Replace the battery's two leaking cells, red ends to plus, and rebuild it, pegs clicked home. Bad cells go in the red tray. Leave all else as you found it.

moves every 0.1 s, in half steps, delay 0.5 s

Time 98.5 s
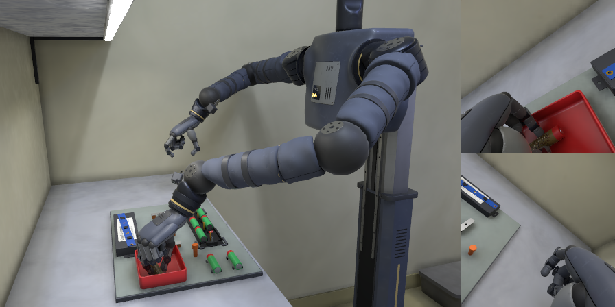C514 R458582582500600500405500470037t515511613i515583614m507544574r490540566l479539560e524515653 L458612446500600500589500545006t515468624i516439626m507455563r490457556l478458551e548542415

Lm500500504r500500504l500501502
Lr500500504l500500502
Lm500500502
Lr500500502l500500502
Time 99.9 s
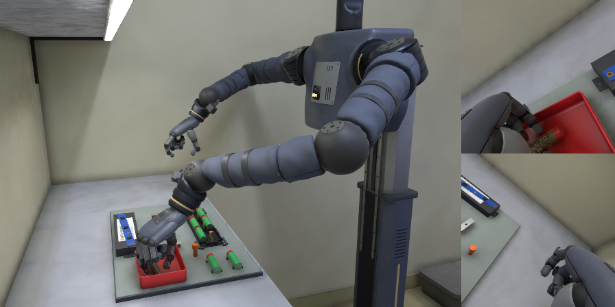C514 R458582582500600500405500470037t515511613i515583614m507544574r490540566l479539560e524515653 L458610447500600500589500545014t515474624i515432626m507457573r490460566l478460558e548541414

L591516526502516501500t500503501r500500501e535506484
L566522518500510500500
L541524510501504498500
L518516503
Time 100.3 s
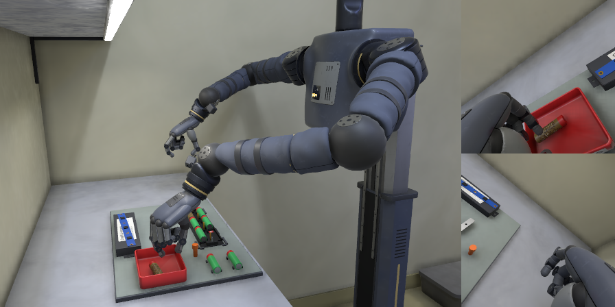C514 R458582582500600500405500470037t515511613i515583614m507544574r490540566l479539560e524515653 L468603449500600499591500541010t515471624i515435625m506457574r490460566l479461559e555538408

hold
hold
hold
hold
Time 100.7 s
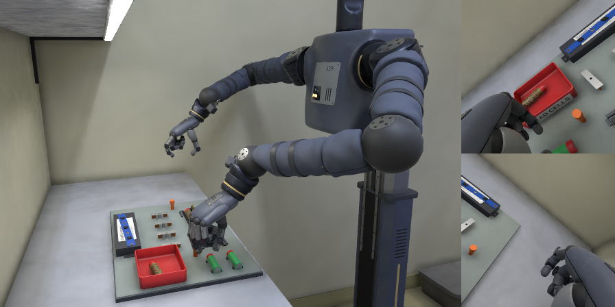C514 R459582581500600500405500470037t515511613i515583614m507544574r490540566l479539560e524515653 L486605455499600500595501530012t515473624i515434625m506457575r490460566l479461560e566538402

hold
L499518497
L500532496
L501534496
L503530499
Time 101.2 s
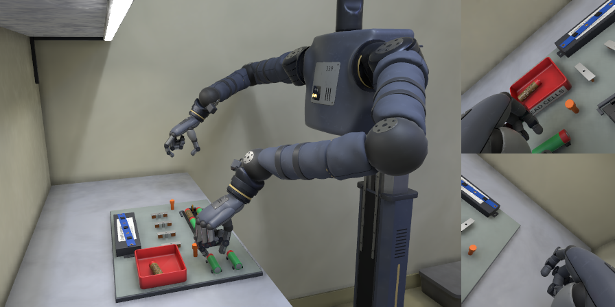C514 R458582582500600500405500470037t515511613i515583614m507544574r490540566l479539560e524515653 L489607456500600500595500530012t515473625i515434625m506457575r490460566l479461560e567539402

L501518498
L501508498
hold
hold
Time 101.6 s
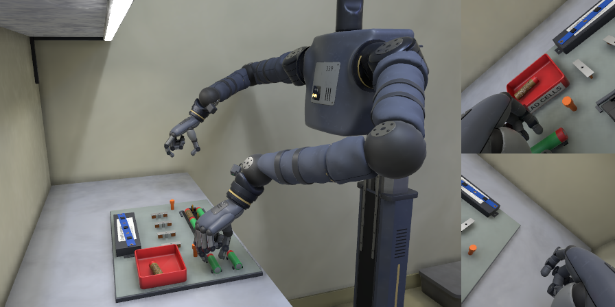C514 R458582582500600500405500470037t515511613i515583614m507544574r490540566l479539560e524515653 L489611456500600500595500530012t515473625i515434625m506457575r490460566l479461560e567540403

Lt500495500i500503500
Lt500494500i500504500
Lt500494500
Lt500495500i500504500
Lt500498499i500501499l500500499
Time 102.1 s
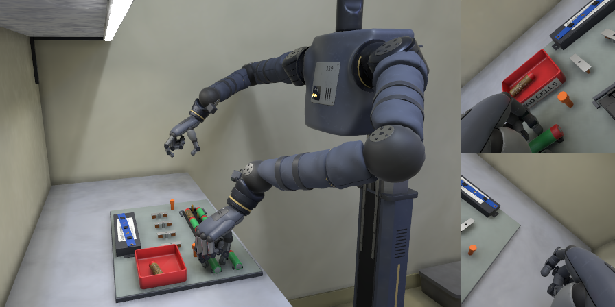C514 R458582582500600500405500470037t515511613i515583614m507544574r490540566l479539560e524515653 L489614456500600500595500530012t515473625i515434625m506457575r490460566l479461560e567542404

Lt500494498i500506498m500500498r500500498
Lt501489496i502511496m500500497r500500497l501500497
Lt501488496i502512497m500500497r500500497
Lm500500497r500500497l501499497
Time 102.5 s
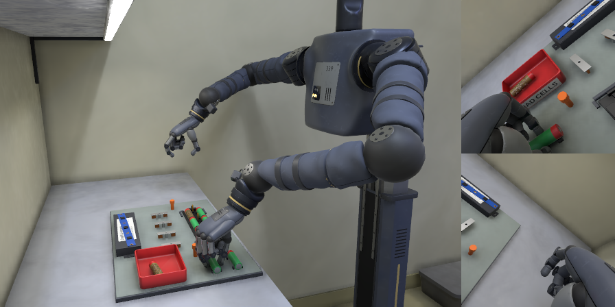C514 R458582582500600500405500470037t515511613i515583614m507544574r490540566l479539560e524515653 L489614456500600500595500530006t515468625i515436625m506457575r490460566l479461560e567542404

Lm500500497r500500497l501500497
Lm500500497r500500497
Lm500500497r500500497l500500498
hold
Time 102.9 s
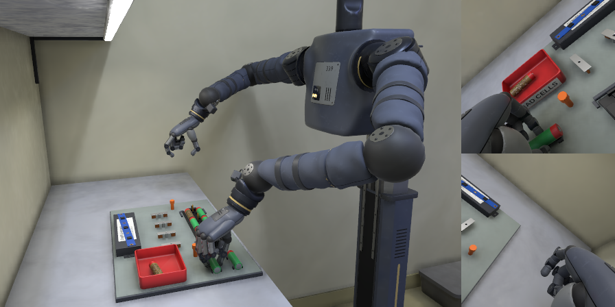C514 R458582582500600500405500470037t515511613i515583614m507544574r490540566l479539560e524515653 L489614456500600500595500530004t515466624i516438625m507457573r490460564l479461558e567542404

Lm500500497r500499497l500500498
hold
Lm500500497l500499498
L499500497
Lm500499498r499499499
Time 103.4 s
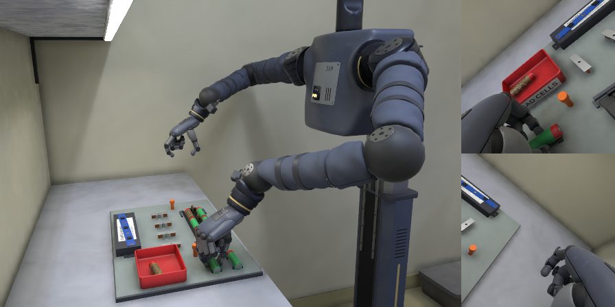C514 R458582582500600500405500470037t515511613i515583614m507544574r490540566l479539560e524515653 L489614456500600500595500530003t515466624i516438625m507456568r490460560l479461554e567542404

hold
Lm500499498l500499499
Lr500499499
L501502498
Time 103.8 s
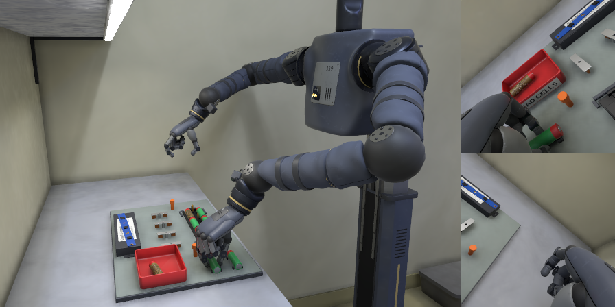C514 R458582582500600500405500470037t515511613i515583614m507544574r490540566l479539560e524515653 L489614456500600500595500530004t515466624i516438625m507456565r491459558l479460552e567542404

L501500498
L501498498
L501496498
L501494498
L501490498
L501478503
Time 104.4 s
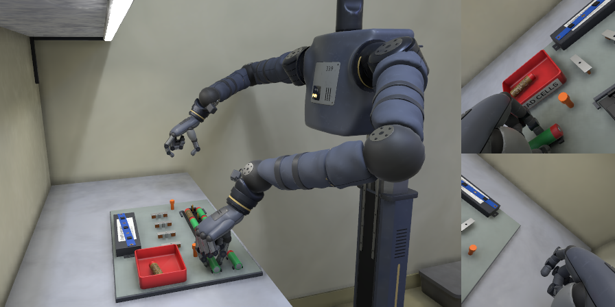C514 R458582582500600500405500470037t515511613i515583614m507544574r490540566l479539560e524515653 L489614456500600500595500530004t515466624i516438625m507455562r490458556l478459551e567542404

L500464511e473490509
L499462534e456494519
L498470564498500495500
L497482589496500494500
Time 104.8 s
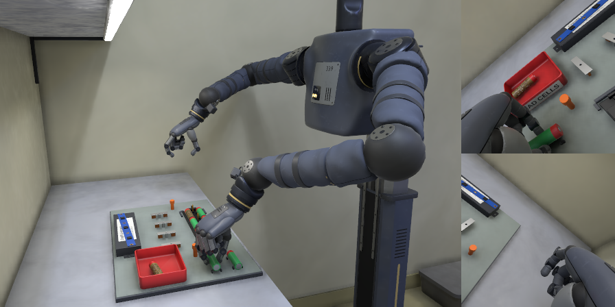C514 R458582582500600500405500470037t515511613i515583614m507544574r490540566l479539560e524515653 L489612456500600500595500530004t515466624i516438625m507455562r490458556l478459551e567541403

L493494603496500494500
L494502605497500492500e403532591
L496504602495500491500e408526597
L499508584496500494500e428522590
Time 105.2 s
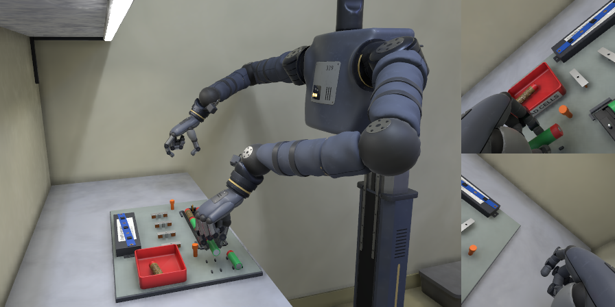C514 R459582581500600500405500470037t515511613i515583614m507544574r490540566l479539560e524515653 L489604462501600500595500530004t515466624i516438625m507455562r490458556l478459551e565539403

L499516558
L499516530
L501508509
hold
